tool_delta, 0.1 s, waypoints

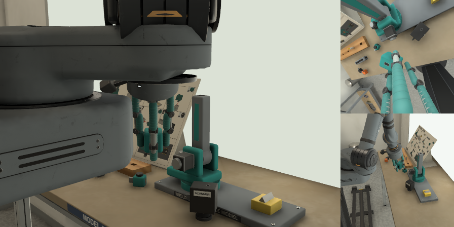R -38 213 763, -2 92 38, 89 20 -42, 48. Base. Camera 373, 0 19 98, 100 1 0

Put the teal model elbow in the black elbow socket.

R537497470506497484497 B500500500
